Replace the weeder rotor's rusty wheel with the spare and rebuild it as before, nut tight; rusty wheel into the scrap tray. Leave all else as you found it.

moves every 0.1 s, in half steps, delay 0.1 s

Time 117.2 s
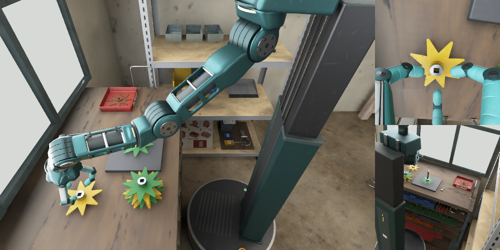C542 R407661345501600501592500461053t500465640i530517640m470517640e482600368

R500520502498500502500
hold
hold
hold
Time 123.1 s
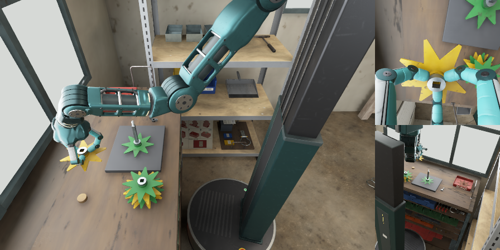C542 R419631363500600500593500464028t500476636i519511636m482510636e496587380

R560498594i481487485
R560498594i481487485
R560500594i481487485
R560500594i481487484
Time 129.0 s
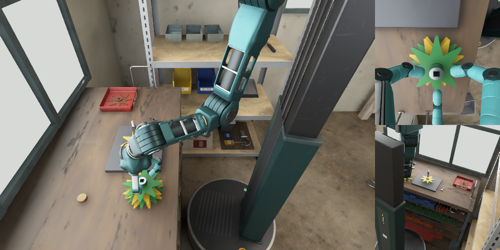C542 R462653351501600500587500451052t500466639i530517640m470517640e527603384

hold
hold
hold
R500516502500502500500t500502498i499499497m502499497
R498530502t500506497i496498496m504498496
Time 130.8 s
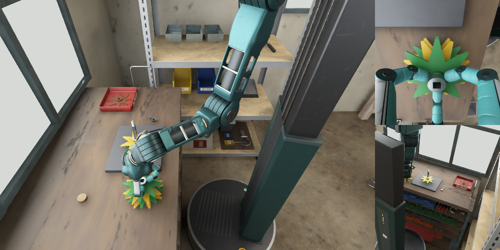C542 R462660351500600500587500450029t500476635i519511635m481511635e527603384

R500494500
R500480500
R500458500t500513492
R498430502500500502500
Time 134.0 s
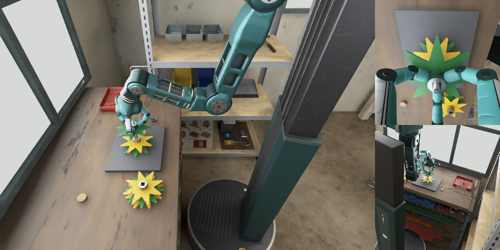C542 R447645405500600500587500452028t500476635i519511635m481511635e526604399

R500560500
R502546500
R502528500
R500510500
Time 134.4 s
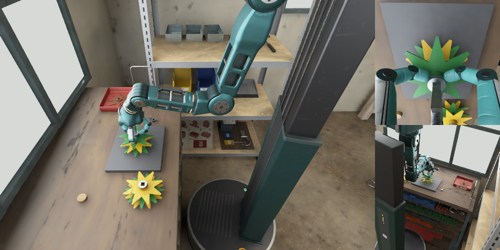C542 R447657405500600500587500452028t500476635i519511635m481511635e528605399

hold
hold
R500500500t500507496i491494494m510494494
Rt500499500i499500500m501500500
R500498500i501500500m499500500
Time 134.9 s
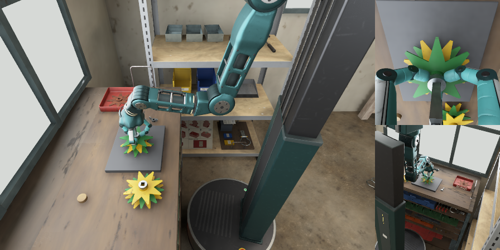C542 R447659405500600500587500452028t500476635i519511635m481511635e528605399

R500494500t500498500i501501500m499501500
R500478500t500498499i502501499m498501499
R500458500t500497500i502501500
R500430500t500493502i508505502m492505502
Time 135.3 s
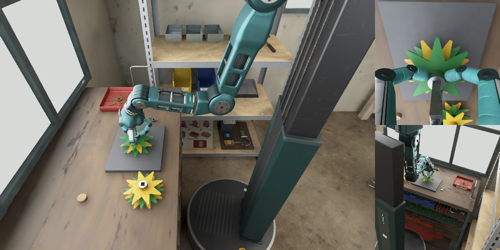C542 R447657405500600500587500452032t500474635i520512635m480512636e528605399

R501412496t500493503i509505504m491505504
R505404483
R511412461i504502503
R518442432m498501501
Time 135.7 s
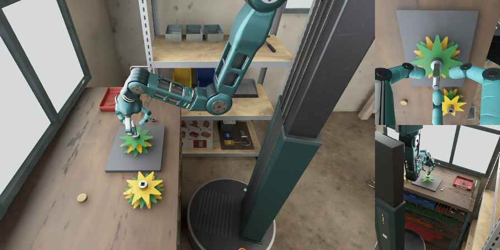C542 R447640404499600500587501451049t500467638i529516639m472516639e525604399

R527476407
R531494396
R531500394t500500501
R529502393
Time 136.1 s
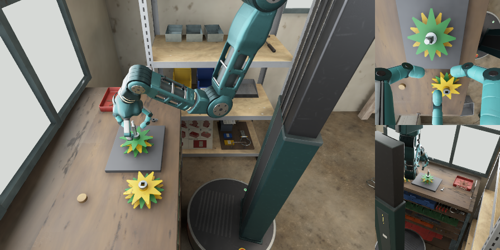C542 R452632387499600500587501452052t500466638i530517640m470517639e525604394

R529506395500502498500
R528518397t500499501
R527536403
R522562421498500500500
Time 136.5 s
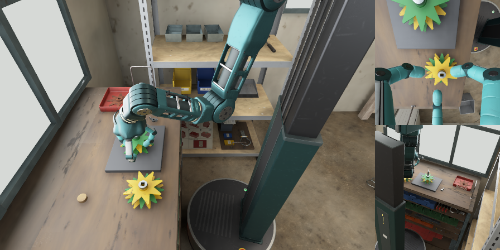C542 R458634365500600501587501451052t500466639i530517640m470517639e525603387

R517580440
R512590466
R505584485
R501564496
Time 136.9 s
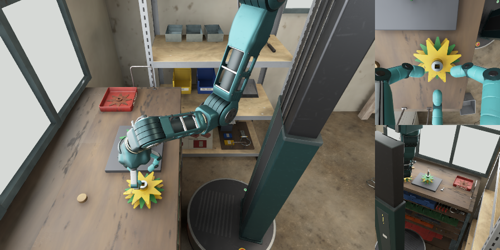C542 R462649351500600501587500451053t500465640i530517640m470517639e527603384

R500540500
R502520500
hold
hold
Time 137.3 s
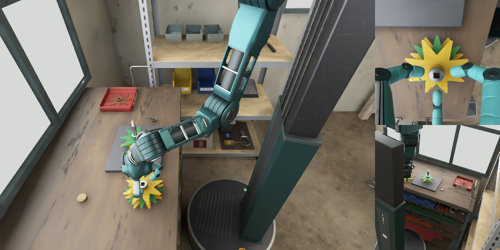C542 R462659351500600500587500451053t500465640i530517640m470517639e528603384

hold
R498516502t500502498i498499497m502499497
R496530501t500505497i496498497m504498497
R498532502t500505497i496498497
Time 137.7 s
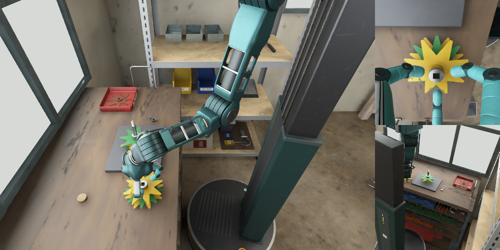C542 R462660351500600500587500451052t500466640i530517640m470517639e528603384

R498522500i496498498m504498499
R500512500m505497500
R500504500i495497500
Rt500501500m504498500
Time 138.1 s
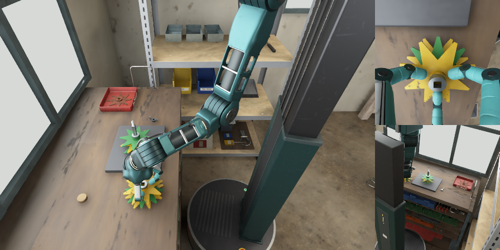C542 R461665351500600500587500451042t500470636i525515636m475514636e527603384

Rt500504500i496498500m504497500
Rt500505500i496497500m504498500
Rt500505500i496498500m504498500
Rt500504500i500500501m500500501
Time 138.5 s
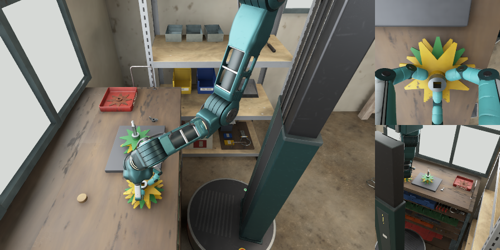C542 R461665351500600500587500451033t500474636i521512636m480512636e527603384

Rt500501499i496498498m504498498
Rt500507495i489493492m511493492
Rt500512492i482489486m518489486
Rt500514491i480489485m519489485
R500496500t500513492i481489486
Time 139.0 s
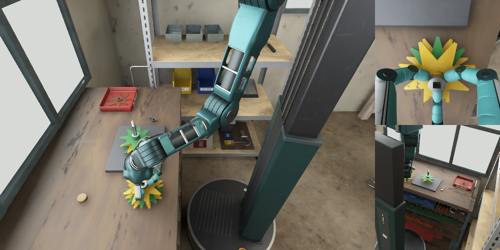C542 R461665351500600500587500451028t500476635i519511635m481511635e527603384

R500482500
R498462500
R498436500
R500414502
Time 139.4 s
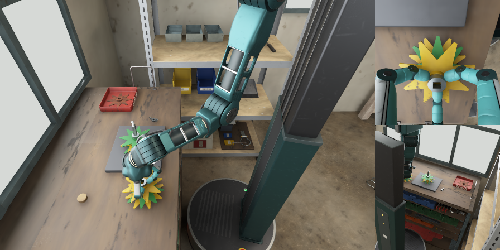C542 R461660351500600500587500451028t500476635i519511636m481511636e528603384

R498400510
R494398521
R486408544
R480426568
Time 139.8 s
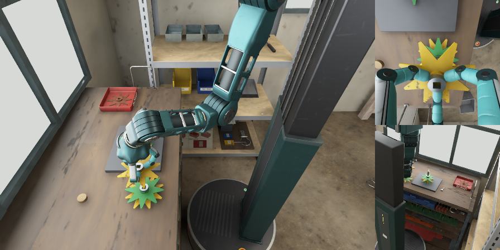C542 R461640354500600500587500451028t500476635i519511636m481511636e526603384

R474452587
R472474599500498500500
R471490605
R471496605
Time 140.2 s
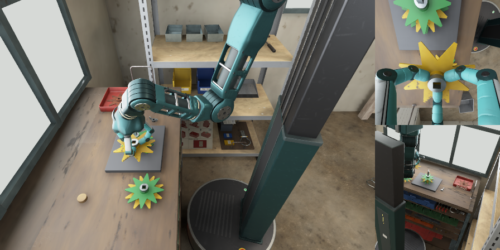C542 R455631372500600500587500451028t500476635i519511636m481511636e524603388

R472500603
R472500603
R473502595
R477500583
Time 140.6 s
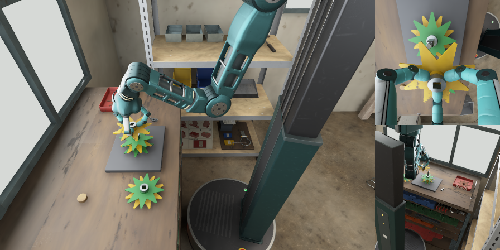C542 R450632394500600499587500451028t500476635i519511636m481511636e523604395

R483500560
R489498537
R495498515
R499498504
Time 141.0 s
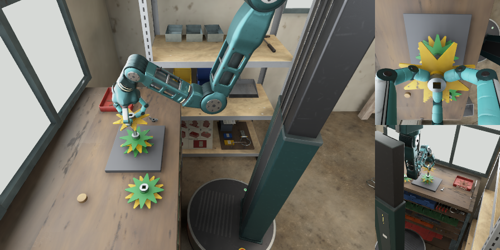C542 R446632405500600500587500451028t500476635i519511636m481511636e521603399

hold
hold
hold
R502506500500498500500
R502516500500496500500
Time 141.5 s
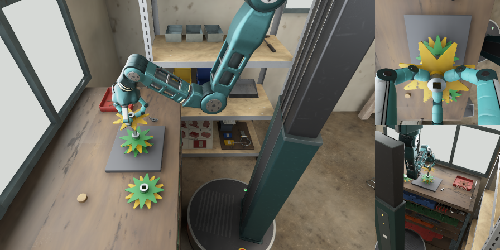C542 R446632405500600500587500451028t500476635i519511636m481511636e521603399

R502524500
R500528500
R500530500
R500528500
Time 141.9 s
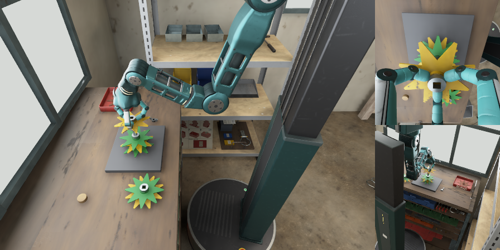C542 R447637405500600500588500453028t500476635i519511636m481511636e523604399

R502530500
R502534500
R502546500
R500552500
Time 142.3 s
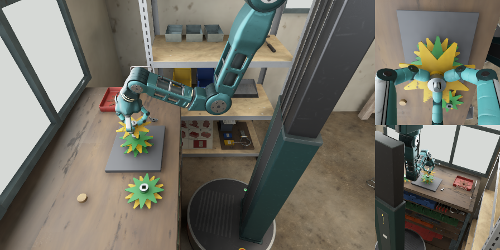C542 R447644405500600500588500453028t500476635i519511636m481511636e526604399

R500544500
R500530498
hold
R502502500
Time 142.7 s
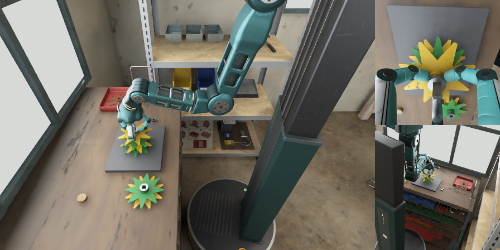C542 R447653405500600500588500453028t500476635i519511636m481511636e528605399

hold
hold
R500500500t500510494i485492490m515492490
R500500500500502500500t500503498i494497497m506497497
R500498500t500499500i500500501m500500501
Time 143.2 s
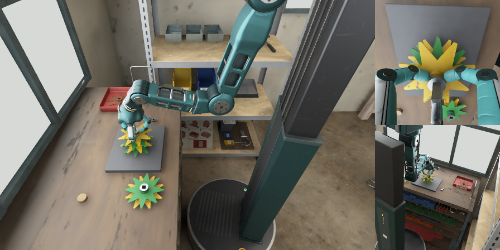C542 R447653405500600500588500453028t500476635i519511636m481511636e528605399

R500494500500500500500t500498500i501501500m499501500
R500478500500498500500t500498500i502501500m498501500
R500458500t500498500i502501499m498501499
R500430498t500495500i505503500m494503500
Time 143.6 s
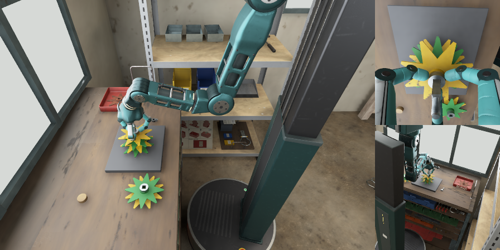C542 R447650405500600500588500453032t500474636i521512636m480512636e528605399

R501414492t500491505i509505504m491505504
R510420465t500494503m492505504
R520442434
R526470409500502498500t500499500
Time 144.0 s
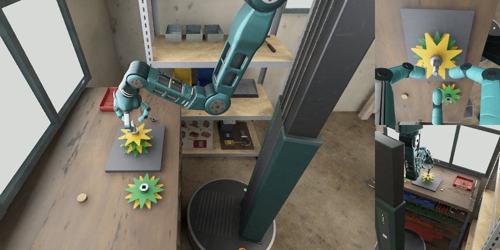C542 R448635401499600500588501453050t500466639i529516639m472516639e524604398

R528490397
R532498392
R531502394
R531506394
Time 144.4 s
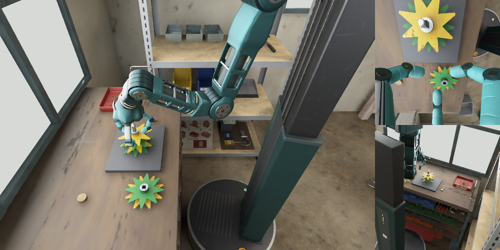C542 R454632379500600500588501452052t500466639i530517640m471517640e525604393

R530516398498502498500
R529536404
R525558417
R517580438500500500500
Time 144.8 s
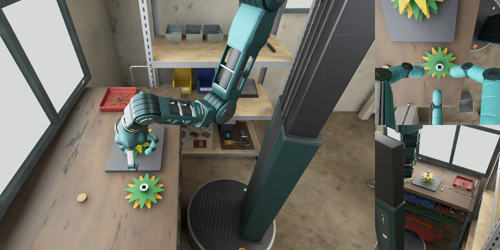C542 R460637359500600500587500451052t500466639i530517640m471517640e525603386

R511594461
R507598483
R503588494
R502566500
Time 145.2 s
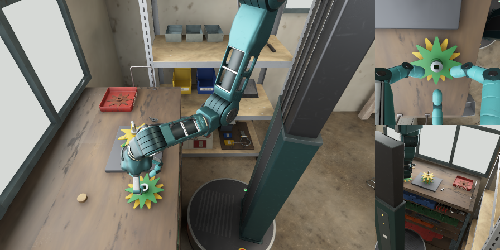C542 R462656351501600501587500451052t500466639i530517640m471517640e527603384

R500540500
R500518500
hold
hold
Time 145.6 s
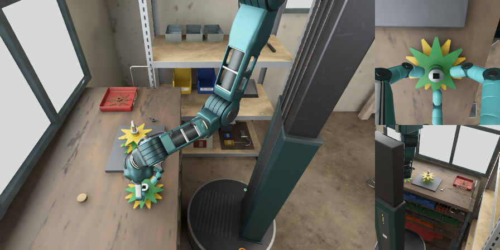C542 R462664351500600500587500451052t500466639i530517640m471517640e528603385

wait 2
R498516502500502500500t500503498i498499497m502499497
R496532501t500506498i496498497m504498497
R496534501t500505498
R498526500498500502500i497498499m503498499
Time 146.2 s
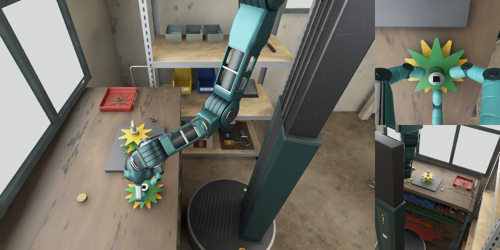C542 R462667351500600500587500450048t500468638i528516638m472516638e527603384

R500514500i496497499m505497499
Ri495497500
Rt500501500m504497500
Rt500505500i496498500m504498500
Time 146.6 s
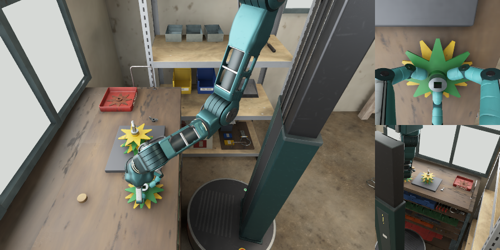C542 R461670351500600499587500450038t500471636i523514636m477513636e527603384

Ri496498500m504498500
Rt500504500i496498500m504498500
Rt500499500i499500500m501500500
Rt500504497i492495495m508496495
Rt500510493i485491489m515491489
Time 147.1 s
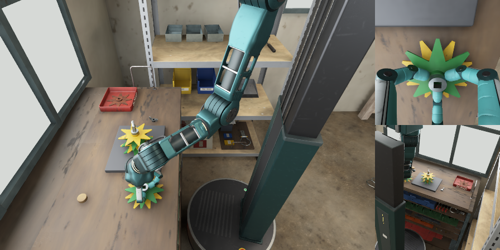C542 R461670351500600499587500450031t500475637i520512637m480511637e527603384

Rt500515491i481489485m519489485
Rt500513492i482490487
R500496500
R500480500
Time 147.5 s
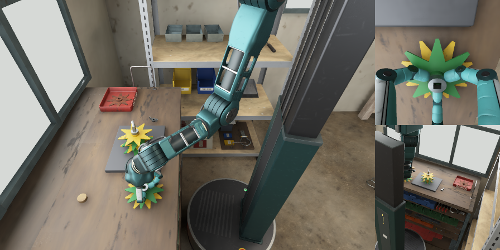C542 R462671351500600499587500450028t500476635i519511635m481511635e527603384

R500460500
R500432500
R500408502
R497390504
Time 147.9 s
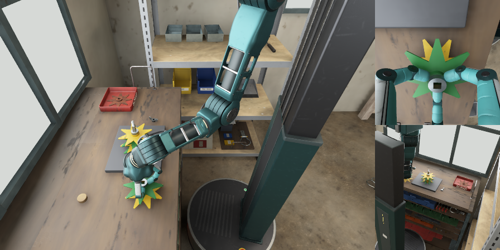C542 R462661351500600499587500451028t500476635i519511635m481511635e528604385

R496388511
R490396531
R484410554
R478436579
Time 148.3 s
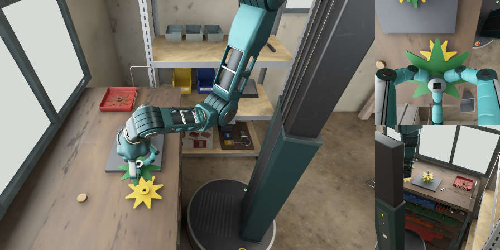C542 R460639356499600499587500450028t500476635i519511635m481511635e526603385

R472460599
R470482608
R468494610502498500500
R468500608
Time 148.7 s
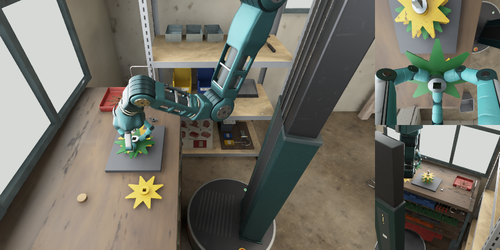C542 R455632376500600499587499451028t500476635i519511635m481511635e525603390

R468500608
R472500601
R476500589
R482500566
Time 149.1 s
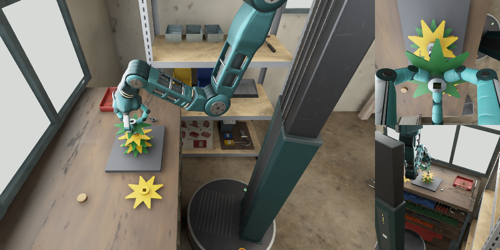C542 R449632398500600499587500451028t500476635i519511635m481511635e523604396

R489500541
R495500517
hold
hold
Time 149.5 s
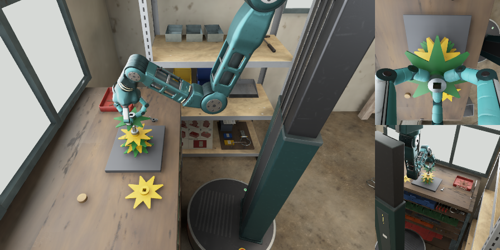C542 R447632405500600500587500451028t500476635i519511635m481511635e522603399

hold
hold
R500506500500498500500
R500516500
R500526500500498500500
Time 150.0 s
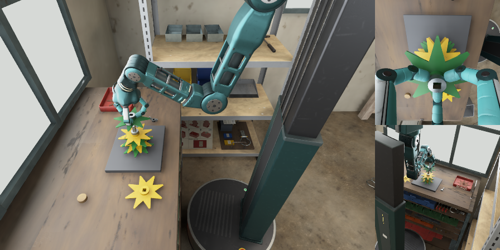C542 R447633405500600500588500452028t500476635i519511635m481511635e522603399

R500528500
R500530500
R500530500
R500534500
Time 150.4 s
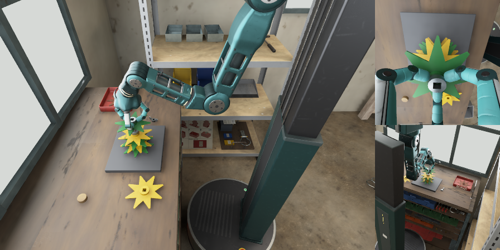C542 R447639405500600500588500453028t500476635i519511635m481511635e524604399

R500538500
R502534500
R502526500
R500512500
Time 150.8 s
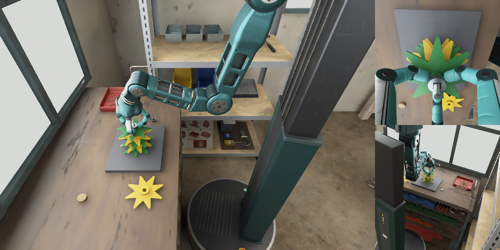C542 R447647405500600500588500452028t500476635i519511635m481511635e526604399

hold
hold
R500500500t500510495i486491490m514491490
R500500500500502500500t500503498i495497497m505497497
R502498500t500499500i500500501m500500501
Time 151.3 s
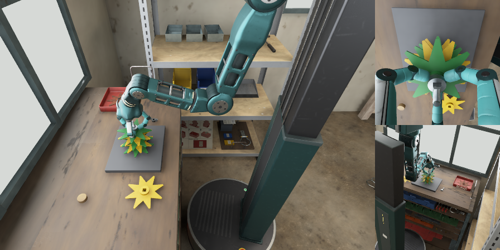C542 R446648405500600500588500452028t500476635i519511635m481511635e527605399

R500494500500500500500t500498500i501501500m499501500
R500478500500498500500t500498500i502501500m498501500
R500458498t500498499i502501499m498501499
R501434494t500495500i505503500m494503500
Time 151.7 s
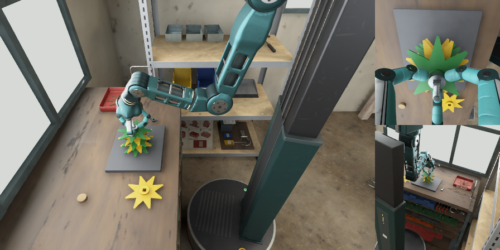C542 R447645405500600500588500452032t500474635i520512636m480512636e526604399

R505422483t500492504i509505504m491505504
R513442451m492505504
R525472419t500496504
R530492400500502498500
